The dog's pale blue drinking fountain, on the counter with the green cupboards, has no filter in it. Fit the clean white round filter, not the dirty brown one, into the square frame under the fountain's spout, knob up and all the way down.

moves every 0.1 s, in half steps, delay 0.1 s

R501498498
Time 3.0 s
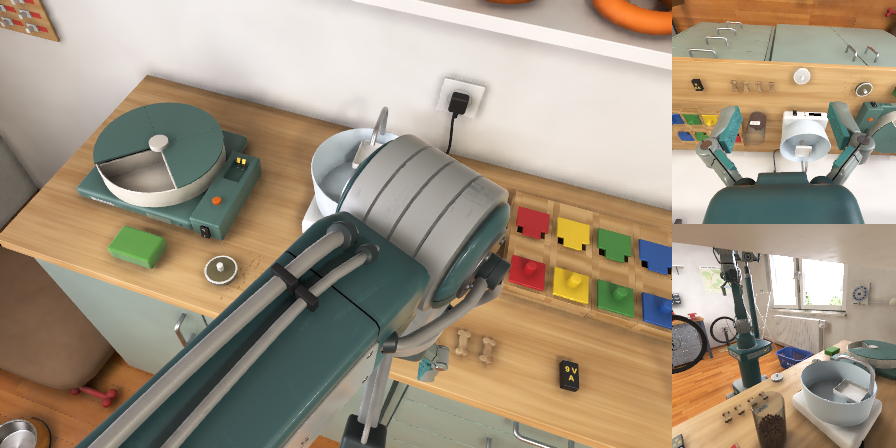C554 R512600287500600501402500521070

B504502499
B514506495
B528512490
B541517485
B550520482
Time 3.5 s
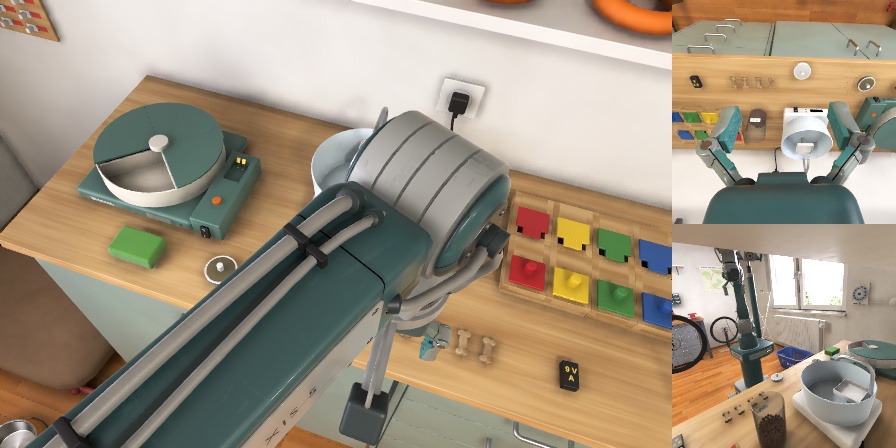C554 R513600294500600501403499523070

B554522481
B554522481
B550520481
B543516484
B532512488
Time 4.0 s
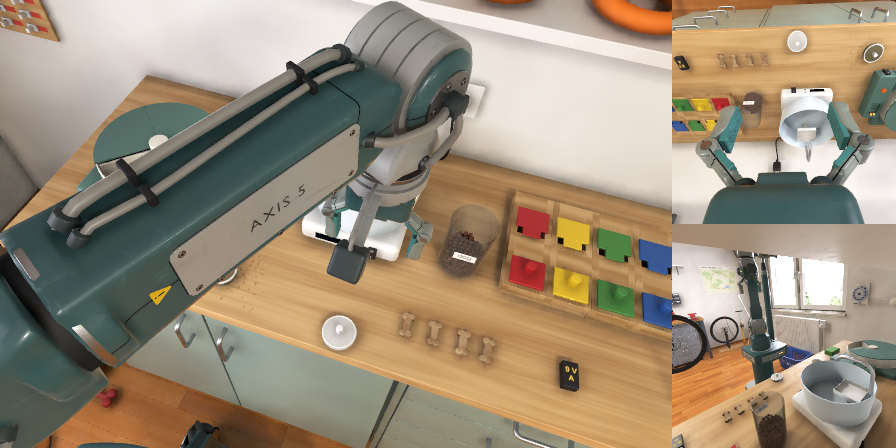C554 R513600319500600500405500530070

B518507493
hold
hold
hold
hold
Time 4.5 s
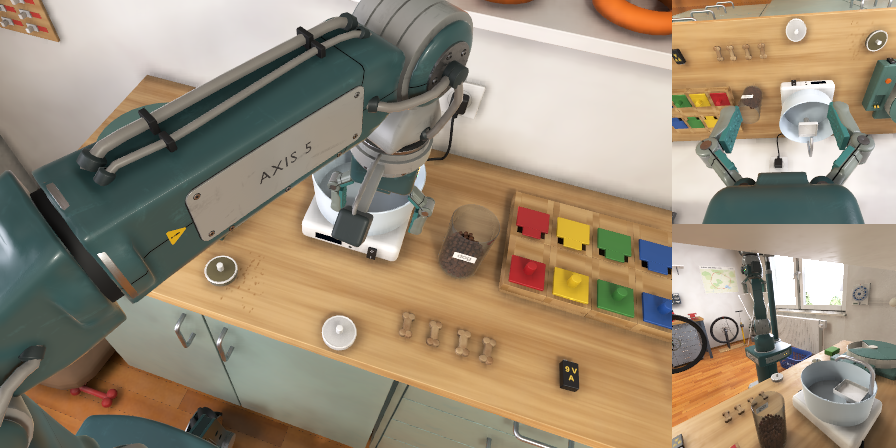C554 R514600325500600500405500532070

hold
hold
hold
hold
hold
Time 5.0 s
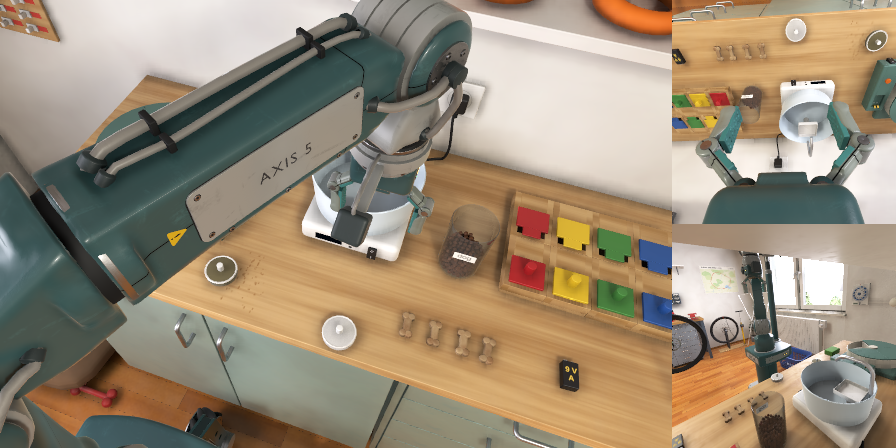C554 R514600325500600500405500532070

R497512501496496500500
R495528507492490499497
R494548510485484499500
R492564514480480497496
R491576518477476498500
R490582520475474497500
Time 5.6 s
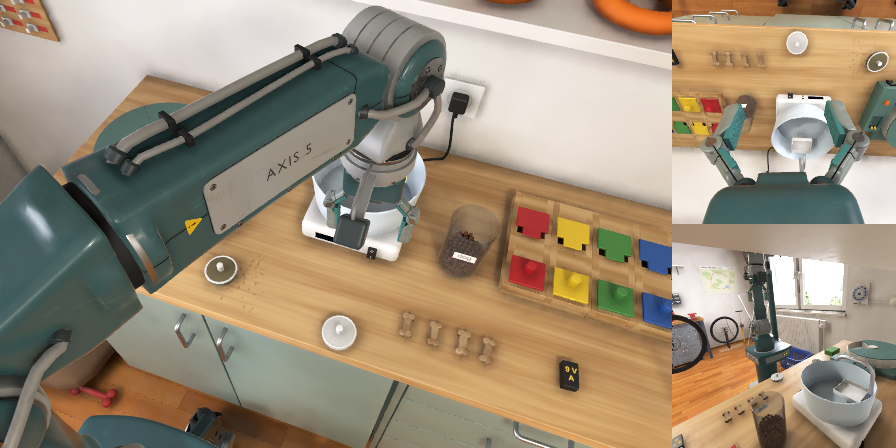C554 R513610327501600490402504521064

R490582520474474496500
R490584520474474496495
R490584520475474497500
R490584520475474497497
R488584521475474497500
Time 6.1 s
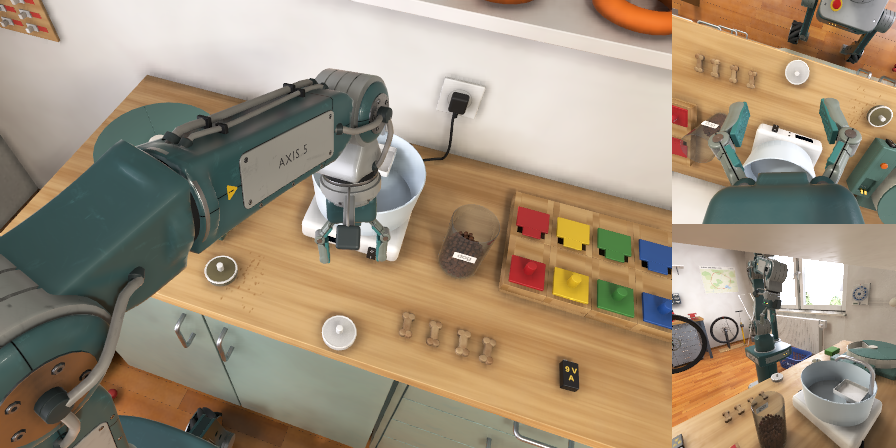C554 R510633333509594468400508496059

R490582522475474497497
R490584520474472496500
R490584520474472496500
R488584519475474497500
R490584520475474497495
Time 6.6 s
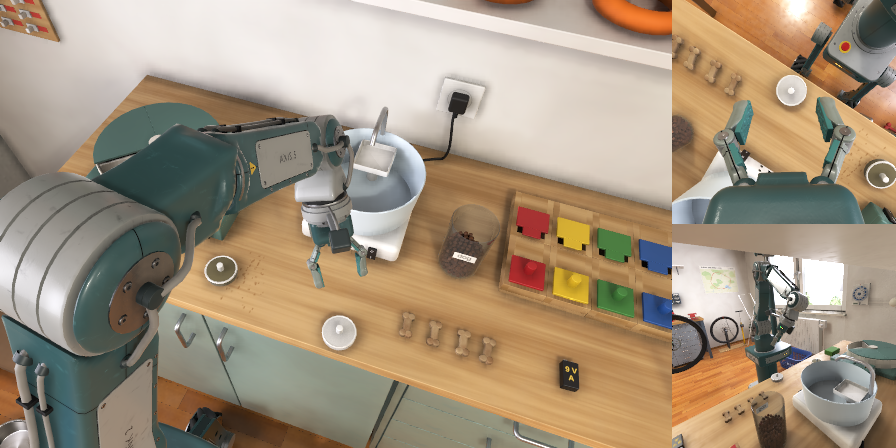C554 R507657339523583450405507469053

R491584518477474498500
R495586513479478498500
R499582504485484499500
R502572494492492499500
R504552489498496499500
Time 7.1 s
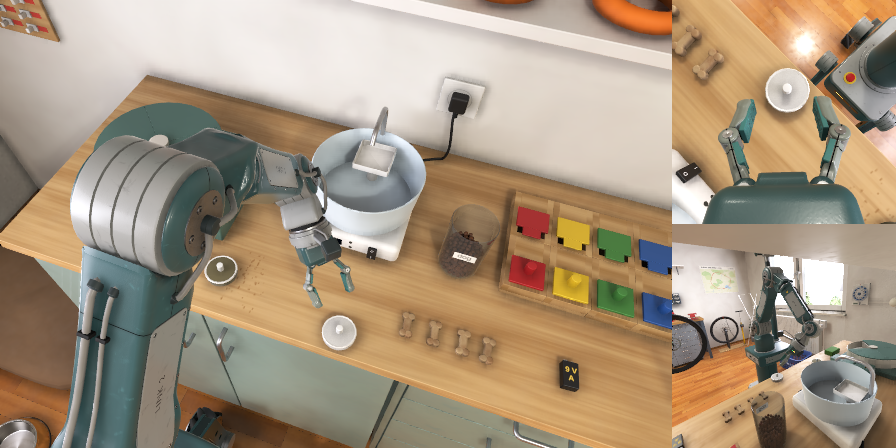C554 R506681343536571440414500449048

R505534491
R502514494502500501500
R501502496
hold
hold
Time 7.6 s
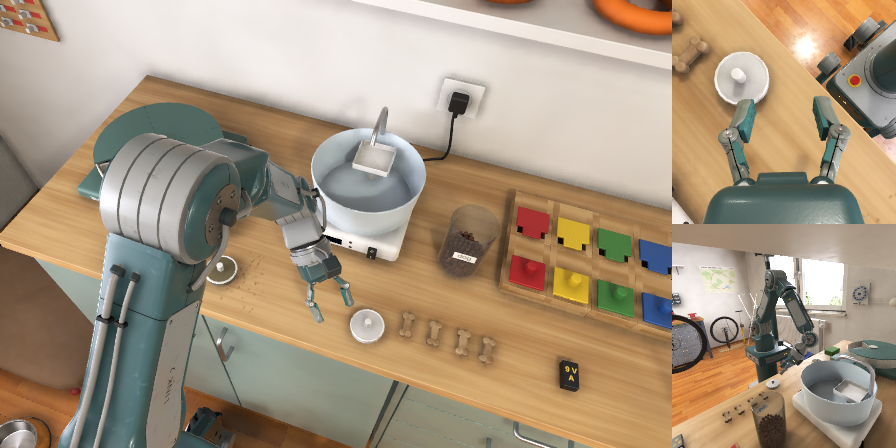C554 R506689342537571440415500448048

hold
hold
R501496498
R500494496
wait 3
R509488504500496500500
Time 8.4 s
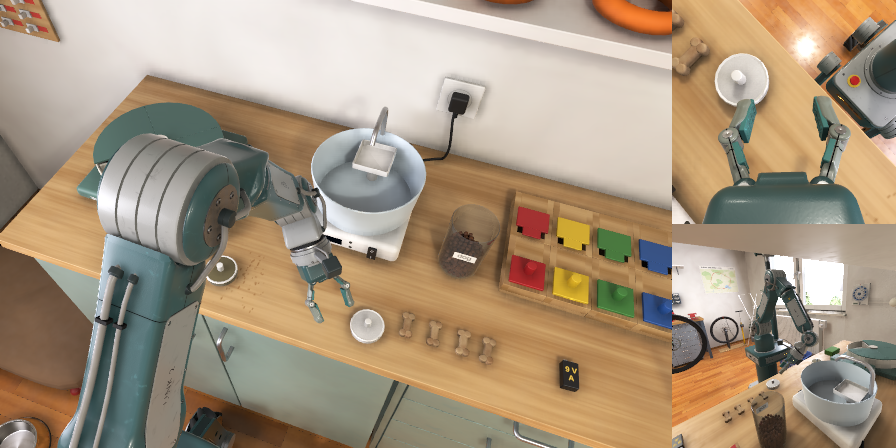C554 R506689342537571440415500448048

R519478507500492500500
R528480511500486500500
R535490514500480500500
R540506509500480500500
R536520501500484500500
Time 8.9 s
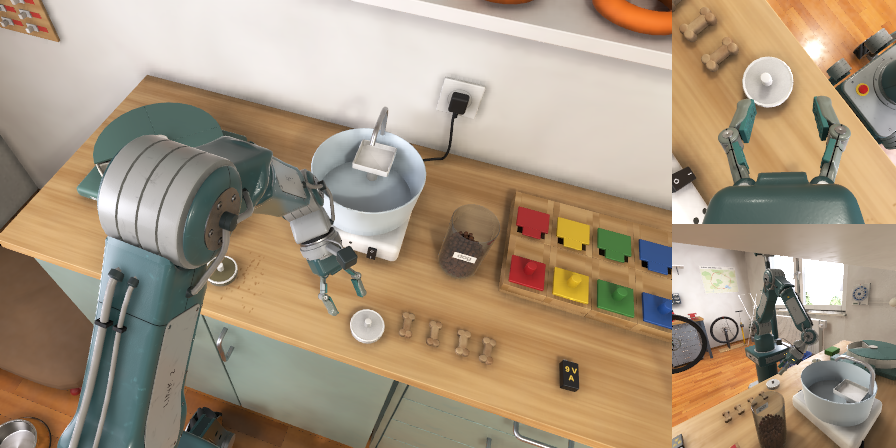C554 R513686345544571444422500438048

R526524495
R514518492
R505508493
R501502496
hold
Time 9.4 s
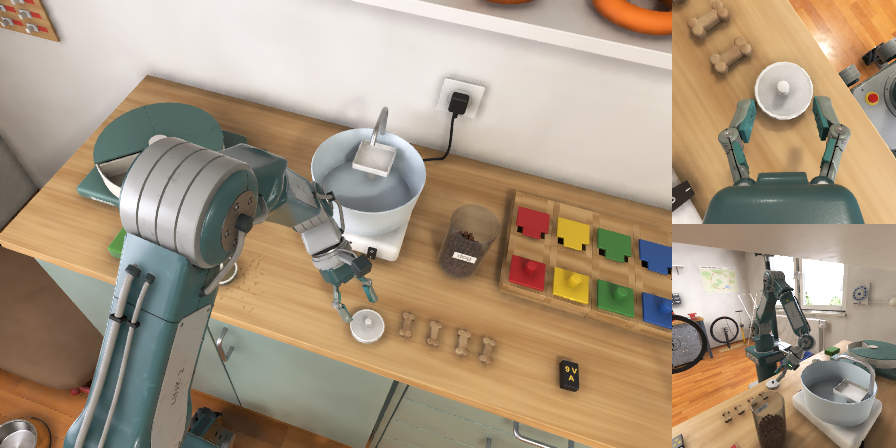C554 R518691344546571447425500434048

R501498498500498500500
hold
hold
R506506490502500501489
R513516483503500499482
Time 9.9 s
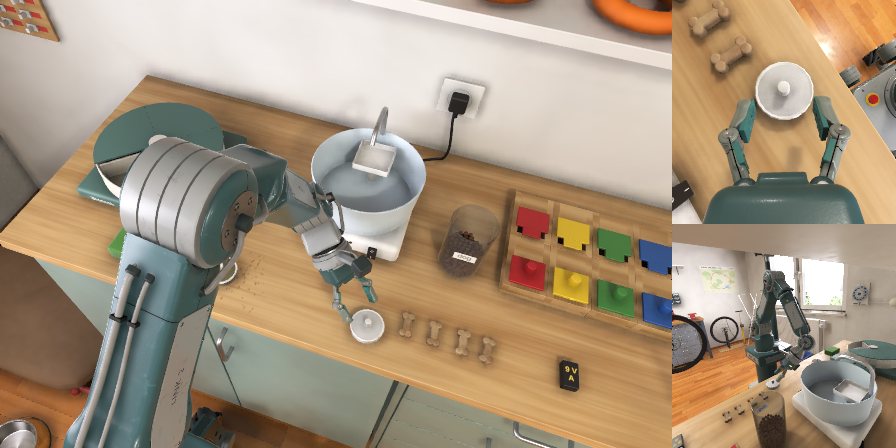C554 R518691344547571447425500433048

R515518482
R512514485
R506506490
R502500494
hold
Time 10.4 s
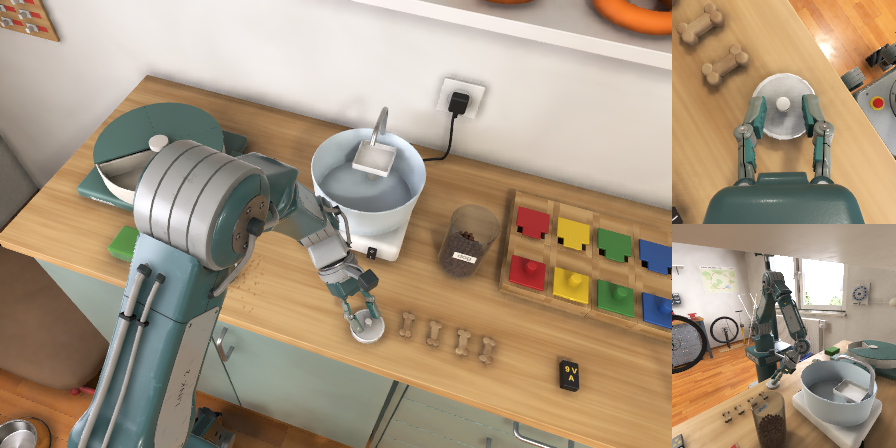C554 R521695340547571447425501434030

R501496498500500500470
hold
hold
hold
hold
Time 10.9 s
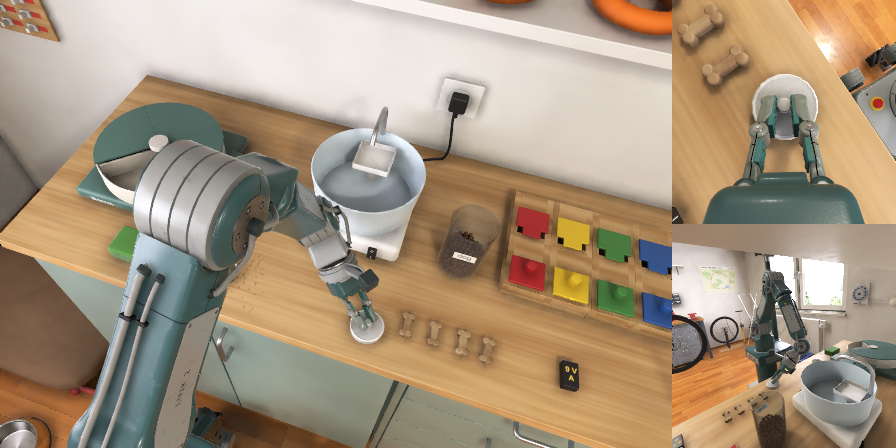C554 R521695340547571447425501434011

R501486498
R501470498
R501452498
R499440497
R499442497
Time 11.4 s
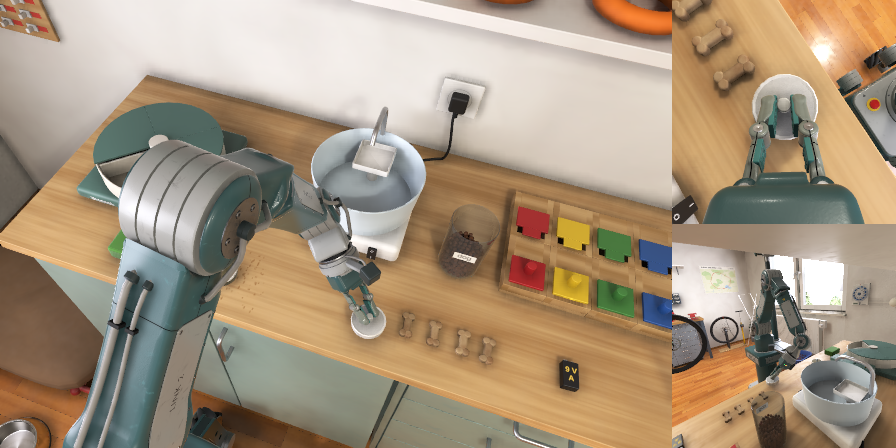C554 R521688340547571448425501433011

R501452498500502500500
R501472498
hold
hold
hold
R500486511500496500500
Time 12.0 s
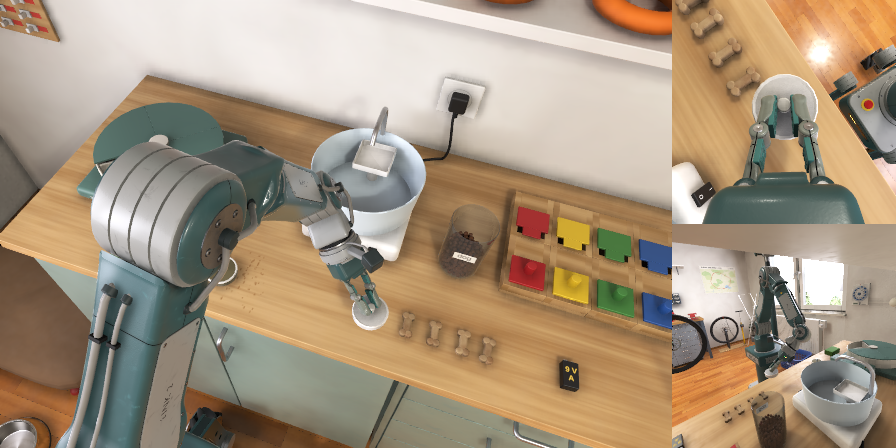C554 R521680340547571447425501434011

R499474525500490500500
R495462541500486500500
R494452554500482500500
R494440566500476500500
R493436574500474500500
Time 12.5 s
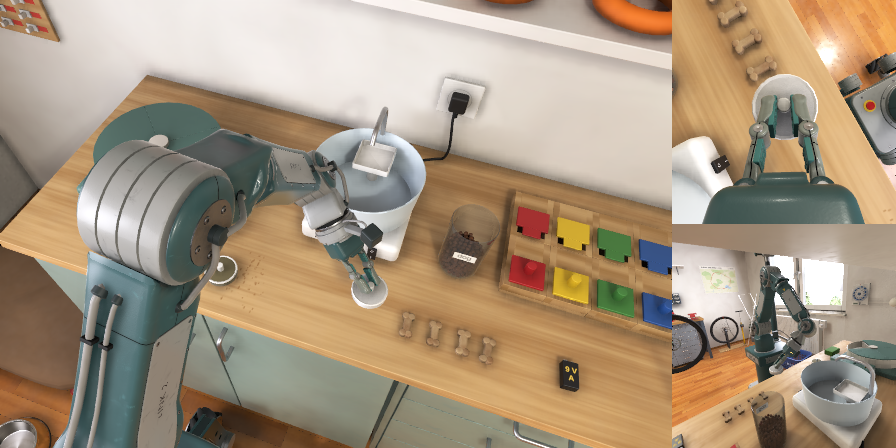C554 R520673349552571452432500427011

R492438583500474500500
R493444585500474500500
R493452591500472500500
R491462595501474498500
R492474600501474498500
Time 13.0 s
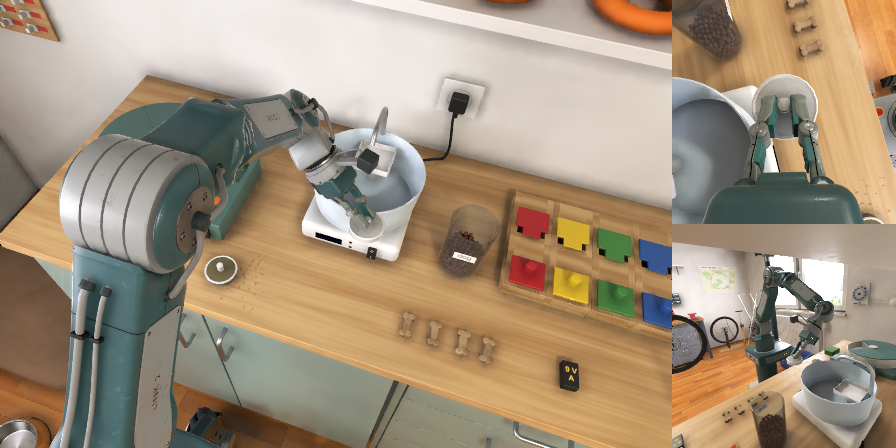C554 R518658372562571466452500412011

R492486600500474500500
R492496600500476500500
R491504602502478501500
R491508602502478501500
R491508597501478498500
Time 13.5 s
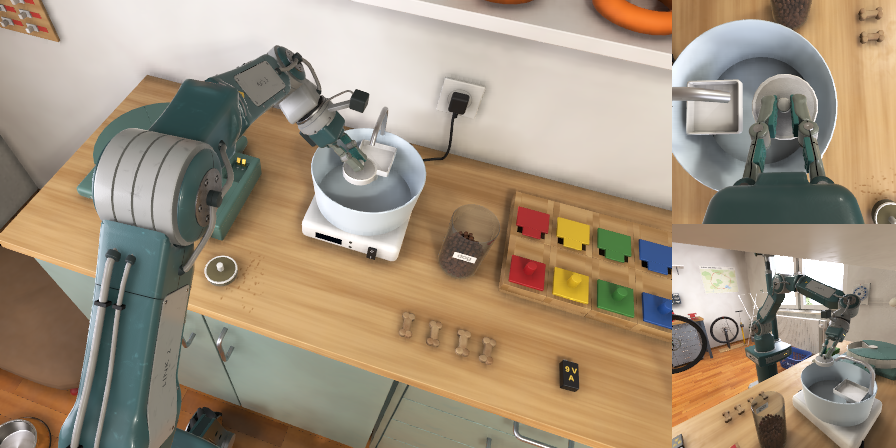C554 R515655400568571480472500404011

R491508584501482498500
R495506569502484501500
R497504548502488501500
R499502530502492501500
R501500513
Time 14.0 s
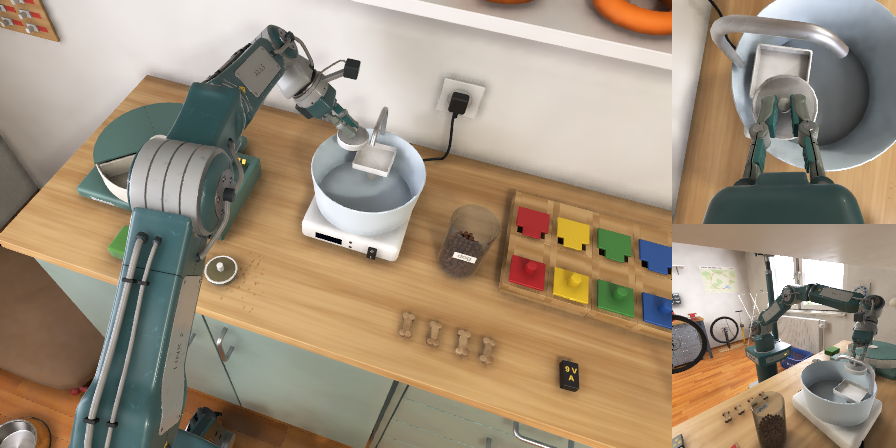C554 R513657421570571491487500401011

hold
hold
hold
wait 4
R511502494
R523510491
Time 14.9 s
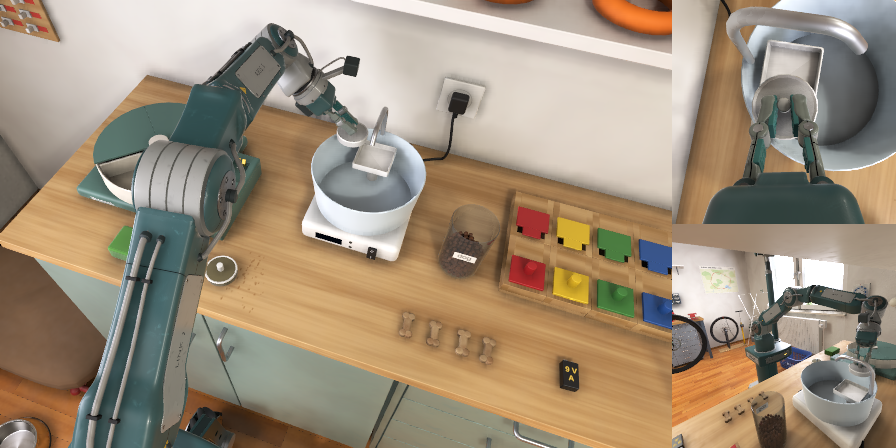C554 R513658423570571492489500401011

R533516487
R535520486
R537520486501500498500
R537518488
R527514491
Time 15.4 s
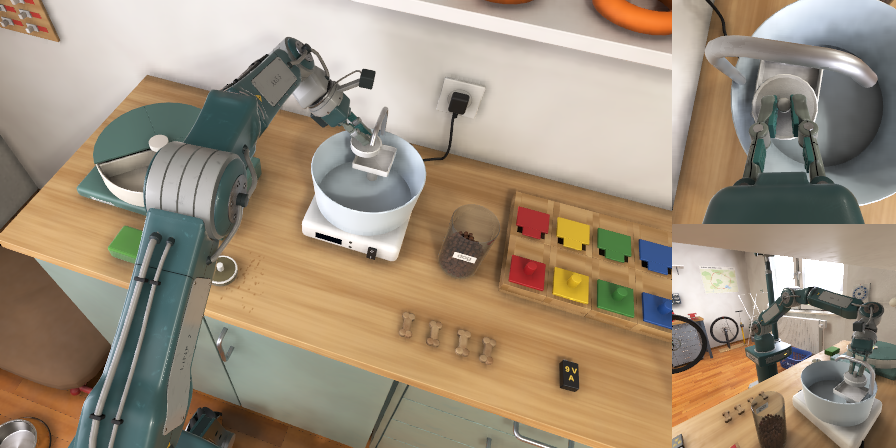C554 R521663420570571492489500401011

R519510495
hold
R503498497
hold
hold
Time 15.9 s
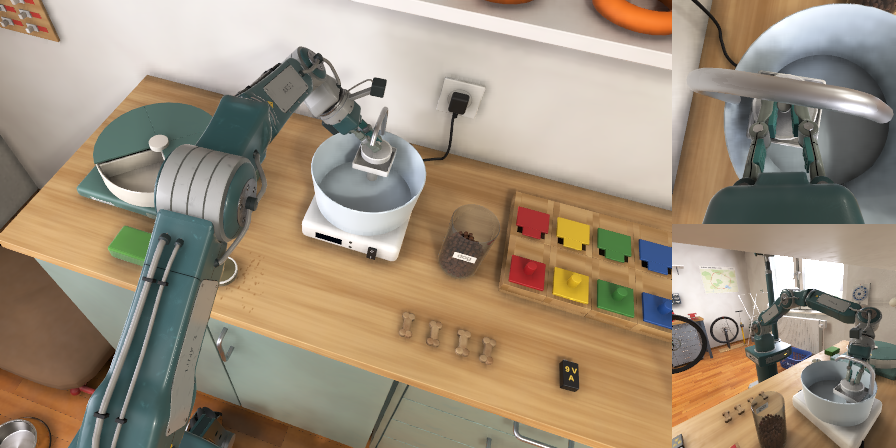C554 R525666420571570492489500401011

hold
R501500498
R499502497
R499504497
R501506498
R501506498
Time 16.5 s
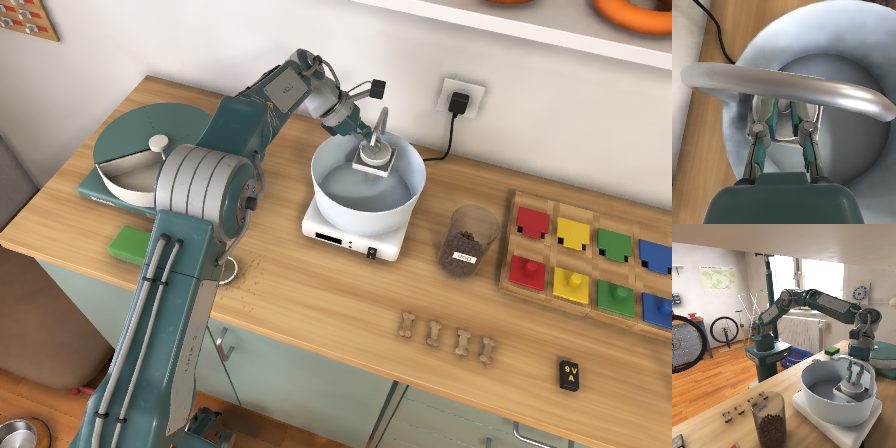C554 R525667420571570492489500401011

R501506496
R501504496
R501504498
R501504498
R501506498
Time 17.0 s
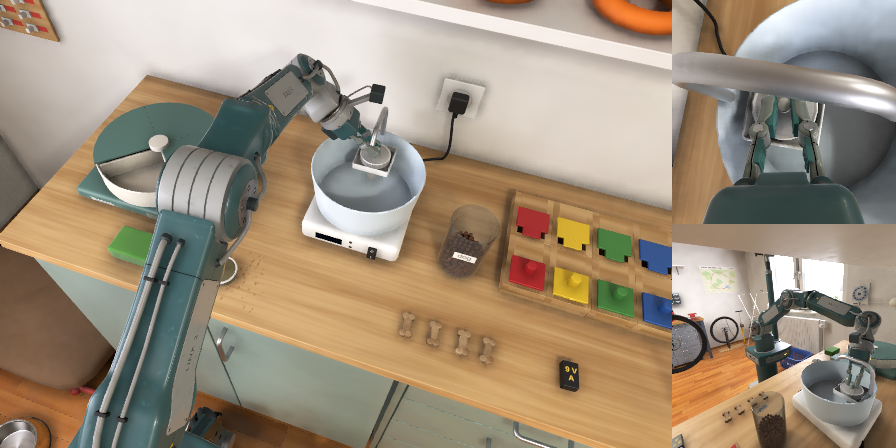C554 R525669420571570492489500401011

R501496498
R501496498
hold
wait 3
R501496496500500500519
hold
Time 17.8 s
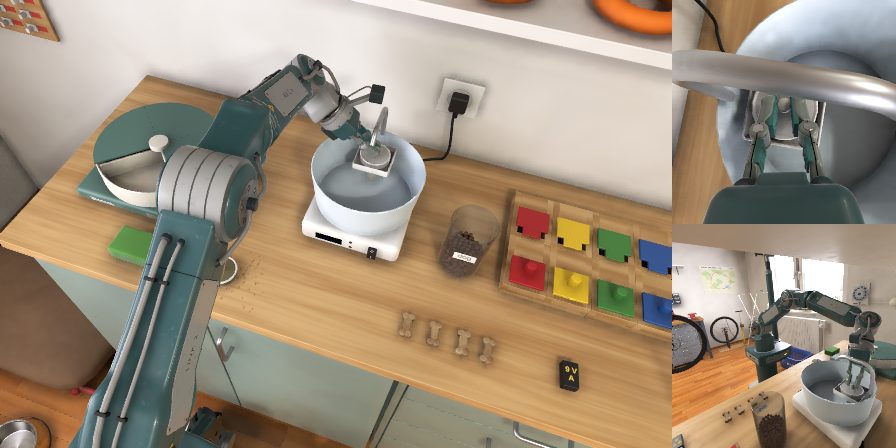C554 R525669420571570492489500401011

hold
hold
R499496497
R492490499
R483480500
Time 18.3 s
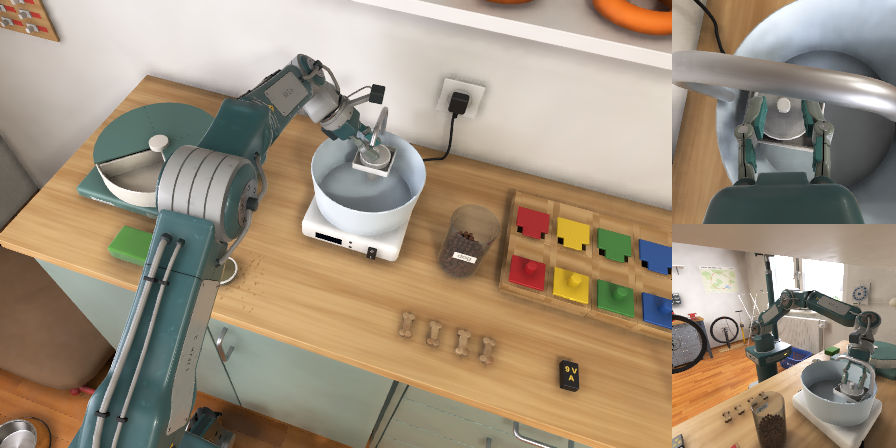C554 R525669419571570492489500401030

R470466501
R458456503
R442450506
R436448505
R438454504
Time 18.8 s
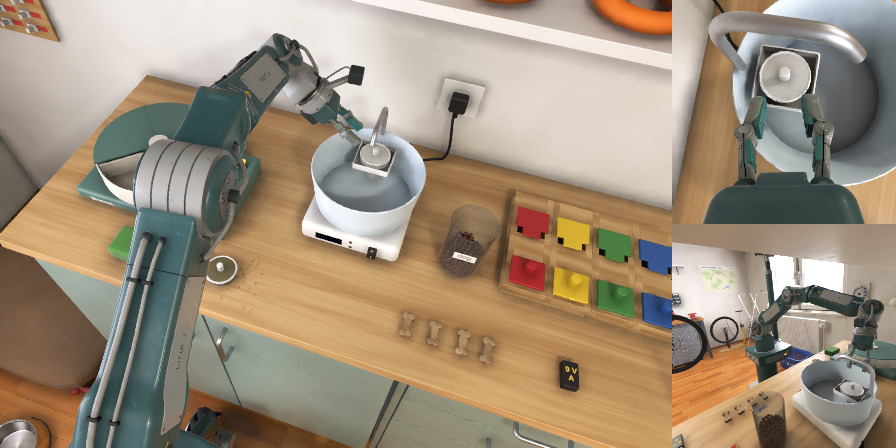C554 R513659421571570492489500401030

R447462503
R461472502
R476480501
R490490498
hold
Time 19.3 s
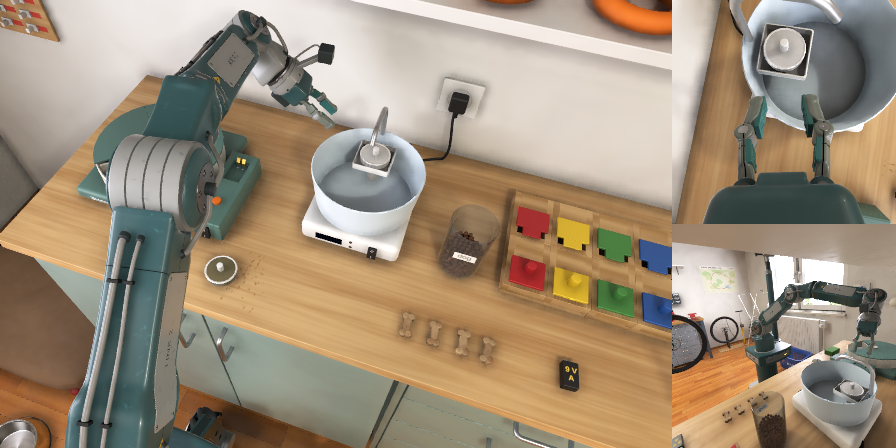C554 R502652422571570492489500401030

hold
hold
R501496498
hold
hold
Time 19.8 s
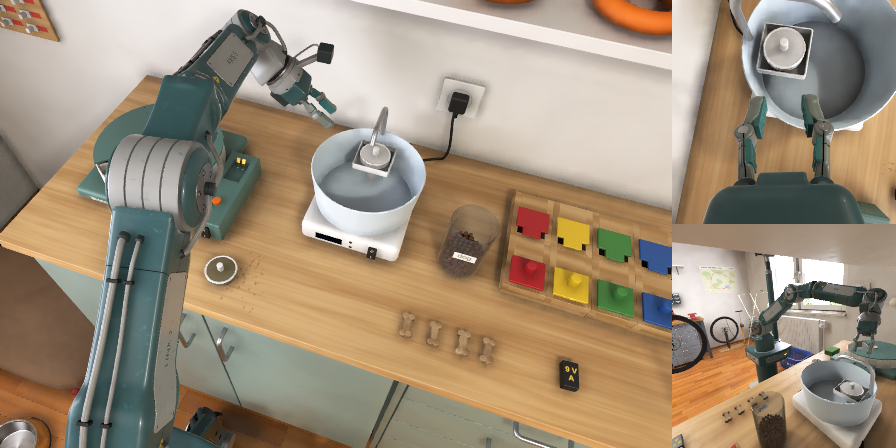C554 R502652422571570492489500401030

hold
hold
hold
hold
hold
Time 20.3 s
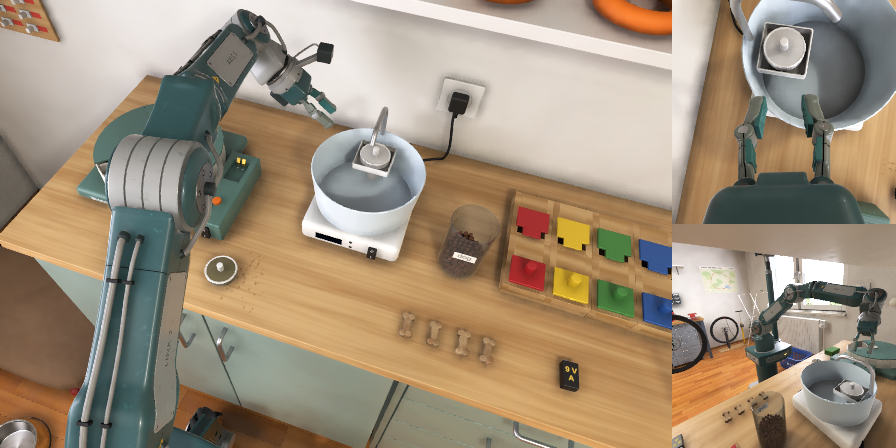C554 R502652422571570492489500401030

done
